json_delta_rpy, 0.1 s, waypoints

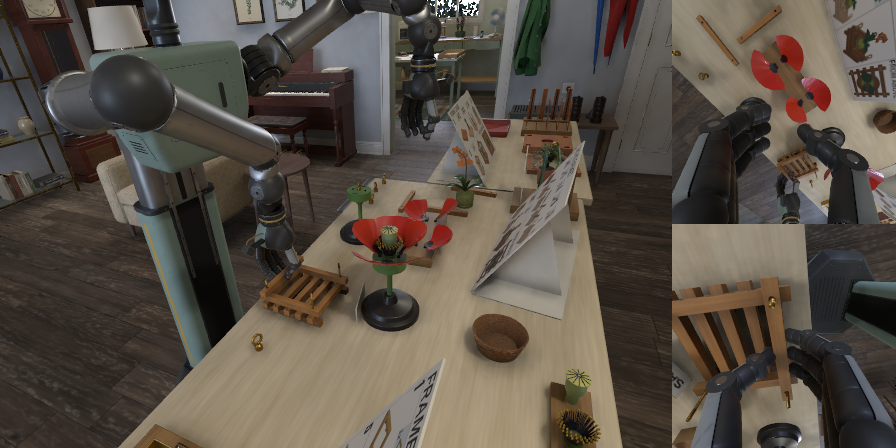R 364 -38 66, -6 5 -100, -99 -10 5, 10, tips 0 -18 145, 23 9 147, 0 10 147, -23 11 147. L 525 364 323, 0 0 -100, 88 -47 -1, 30, tips 0 25 145, 23 -23 147, 0 -23 147, -23 -23 147. Base. Camera 970 -552 607, -56 68 -48, 79 60 -7

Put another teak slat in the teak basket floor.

{"right": {"position": {"x": -0.5, "y": 0.8, "z": -3.6}, "rotation": {"roll": -0.1, "pitch": -0.2, "yaw": 0.1}, "grip": 0.00, "thumb": {"thumb_x": 0.0, "thumb_y": 14.1, "thumb_z": -5.1}, "index": {"index_x": 0.0, "index_y": -9.0, "index_z": -4.0}, "middle": {"middle_x": 0.0, "middle_y": -8.2, "middle_z": -2.9}, "ring": {"ring_x": 0.0, "ring_y": -7.0, "ring_z": -3.2}}, "left": {"position": {"x": -0.1, "y": -0.6, "z": 0.7}, "rotation": {"roll": 0.2, "pitch": 0.0, "yaw": -0.5}, "grip": 0.25, "thumb": {"thumb_x": 0.0, "thumb_y": 0.6, "thumb_z": -0.1}, "index": {"index_x": 0.0, "index_y": 0.6, "index_z": -0.1}, "middle": {"middle_x": 0.0, "middle_y": 0.6, "middle_z": -0.1}, "ring": {"ring_x": 0.0, "ring_y": 0.6, "ring_z": -0.1}}, "base": {"forward": -0.1, "left": -0.3, "turn_left": 0.0}}
